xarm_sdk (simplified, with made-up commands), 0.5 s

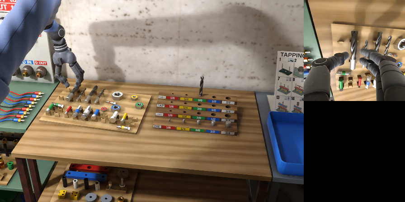R 620 -867 81, -14 -11 -99, -79 -59 17, 30, tips 0 -27 177, 15 26 178, -15 26 178. Base. Camera -827 -119 967, 64 -56 -53, -65 -76 1
arm.set_servo_cartesian([620.0, -867.4, 81.1, 170.1, -0.2, -53.2])
arm.set_gripper_position(168)
arm.move_thumb(0.0, -26.8, 176.5)
arm.move_index(15.2, 25.7, 177.7)
arm.move_middle(-15.2, 25.7, 177.8)
base.move(0.0, 0.0, 0.0)

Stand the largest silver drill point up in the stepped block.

arm.set_servo_cartesian([620.8, -866.2, 78.2, 170.1, -0.1, -53.2])
arm.set_gripper_position(166)
arm.move_index(15.2, 25.8, 177.6)
arm.move_middle(-15.2, 25.1, 177.7)
